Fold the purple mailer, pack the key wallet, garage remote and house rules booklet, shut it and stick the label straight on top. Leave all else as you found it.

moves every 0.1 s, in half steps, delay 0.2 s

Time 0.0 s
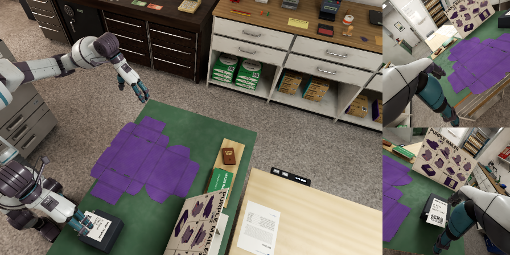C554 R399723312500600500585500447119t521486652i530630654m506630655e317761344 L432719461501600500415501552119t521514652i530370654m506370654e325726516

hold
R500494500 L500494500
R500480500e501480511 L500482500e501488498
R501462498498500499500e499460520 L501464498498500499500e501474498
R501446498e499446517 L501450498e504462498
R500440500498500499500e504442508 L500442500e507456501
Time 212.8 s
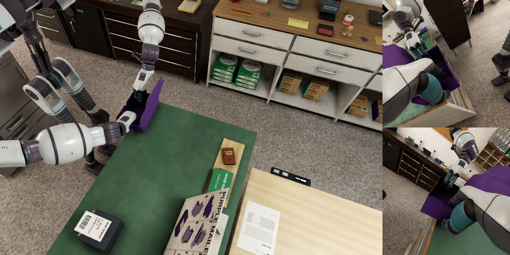C554 R430753434508597523534475591003t521545652i530568655m505570655e331666341 L439752487501600506531494595007t522449651i530422653m506422653e440664615

Li500509497
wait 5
Lt498506503i499493503m500495503
L501502493t499503502i499495502m500496503
L501504493t499501501i499497501m500497502
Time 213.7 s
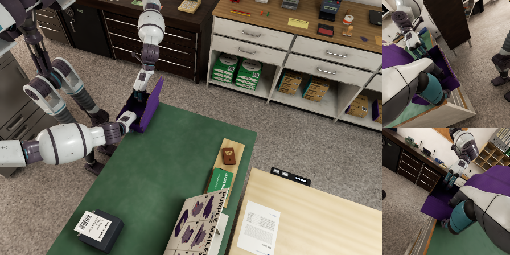C554 R430753434508597523534475591003t521545652i530568655m505570655e331666341 L439752487501600506531494595004t523448650i531424652m506424651e440665615

Lt500496499i500501500m500501500
L503504497i500502500
hold
hold
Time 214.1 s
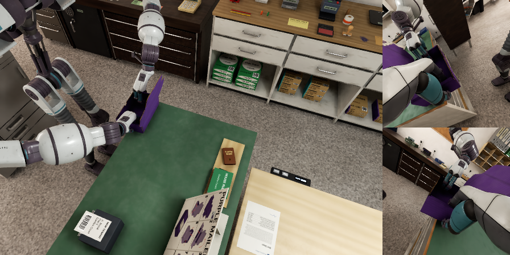C554 R430753434508597523534475591003t521545652i530568655m505570655e331666341 L439752486501600505531494595013t522453652i530420654m506421654e441665614

hold
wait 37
R499510504496494502500t502514496i499490496m501494497
R499504504486490504500t500501500i500499500m500499500
R500498506482492506500t500499500i500501500m500501500
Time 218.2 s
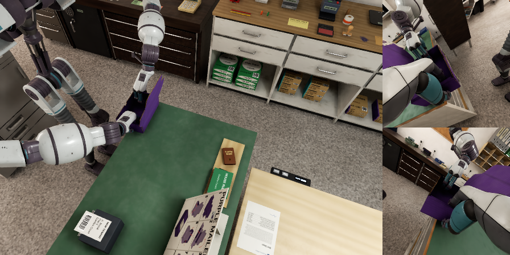C554 R430753434508597523534475591003t521545652i530568655m505570655e331666341 L439753486501600505531494595011t522453652i530422654m506422654e440665614

R500494506481496507500e538468501
R500490506482498506500t500500499m500502500
R500484506485500506500i500501500m500502500
R499462507486500507500t501498499i500505500m500505500
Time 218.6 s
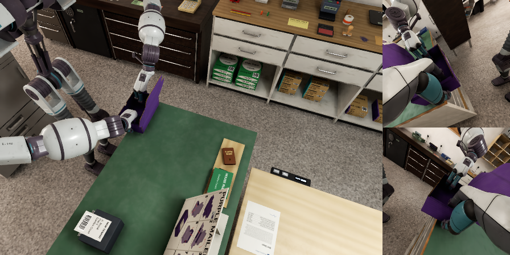C554 R430753434504599514530485594007t521542653i530569655m506570655e338662341 L439753486501600505531494595010t522452652i530422654m506422653e441665614

R502434507488500505500t501493500i500511500m500509500
R505414510492500504500t501491501i500511500m500509500e514454493
R504414514t500492501e511458493
R507418522t500496501e514466496 Li500501500
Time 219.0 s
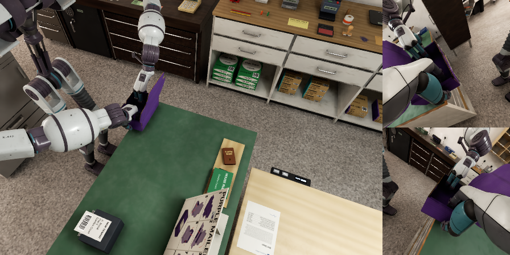C554 R430745435501600502530498595016t521538652i530574655m506576655e342655340 L439752486501600505531495595009t522451652i530421654m506422654e441665614

R508430528t500501500e517474501
R507458519t500503500
hold
R499504502t500502500
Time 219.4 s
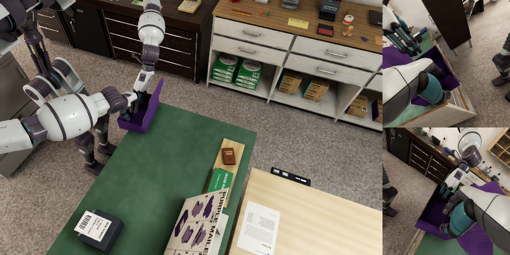C554 R431728439500600500531500595030t521531653i530581655m506582655e345648340 L439753486501600505531494595009t522450652i530421654m506422654e441665614

hold
hold
hold
Rt518507500i501516501m500506502
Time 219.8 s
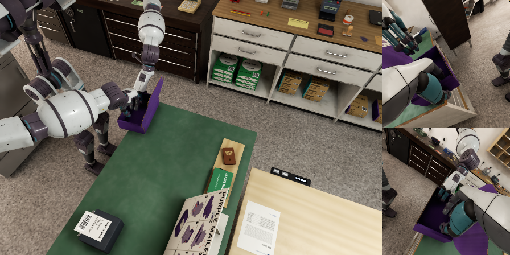C554 R431726440500600500530500595027t522534653i530581655m506582655e346647340 L439753486501600505531495595009t522450652i530421654m506422654e441665614

R500502500t547528491i503547497m500535505
Rt562551473i505575481m500575495
Rt547568453i506572471m501589477
Rt507571445i505549469m501572466
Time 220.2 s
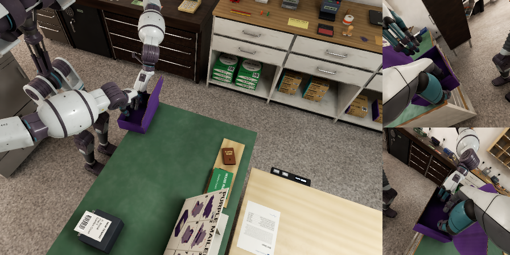C554 R431726440499600500530500595033t540541653i531599656m505591658e346647340 L439753486501600505531495595009t522450652i530421654m506422654e441665614

Rt492546462i503523480m501538473
Rt487522483i500505495m500509492
Rt498500501i496491509m500490509
Rt495485511i489453531m499442528
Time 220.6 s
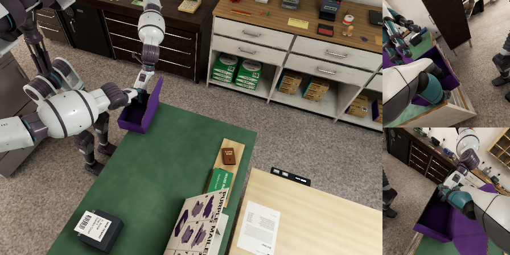C554 R431726440499600500531500595041t587614601i537670627m506681634e346647340 L439753486501600505531495595009t522450652i530421654m506422654e441665614

Rt486467516i489414533m500390505
Rt471452510i494399518m502384458
Rt459445496i498433503m503426443
Rt468460492i500470496 Li500502499
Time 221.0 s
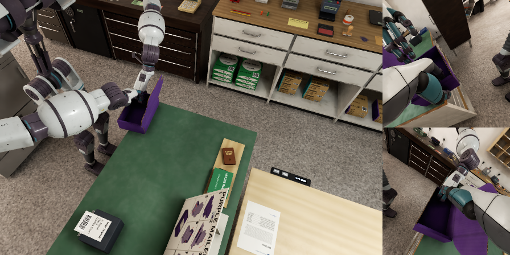C554 R431726440499600500530500595013t576617602i530648644m506653651e346647340 L439753486501600505531495595009t522450652i530421654m506422654e441665614

Rt482479495i500493498m501496488
Rt488495495i500499500m500499493
R502500504501500498500t494499495m500500494 Li500501500
R519502521511502496500t497500496
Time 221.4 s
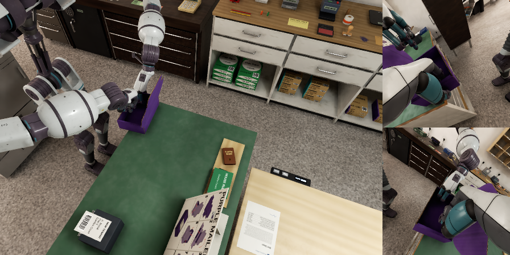C554 R431726440499600500530500595000t537556606i525564655m508554599e345647340 L439753486501600505531495595009t522450652i530422654m506422654e441665614

R536502538524502494500t498499497
R546504547531502492500t499500498i500498499
R548504549530504489500
R543512560530506489500e519552518
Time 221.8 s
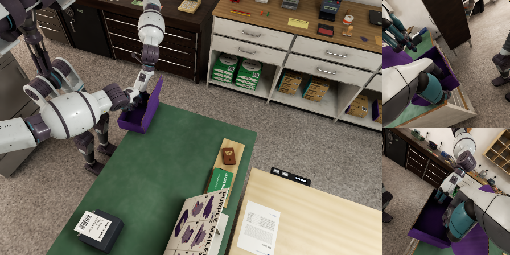C554 R435726444502600508531492595000t530555601i526561654m508554593e347651341 L439753486501600505531494595009t522450652i530421654m506422654e440665614

R541520572530508489500i500499500e522558524
R542524577529510488500i500500501 Lt500499500
R541522579527510486500i500499500
R534524571519508490500i500499500
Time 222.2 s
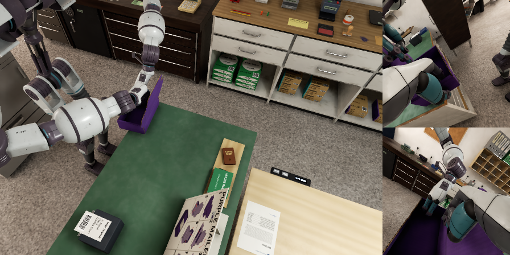C554 R445728458508595529533470589000t530555600i526560653m508554593e351661345 L439753486501600505531494595009t522450652i530421654m506422654e441665614

R529526561i500499500e537534531
R522522545e537514524
R513522534e527512520
R504524520e514514514
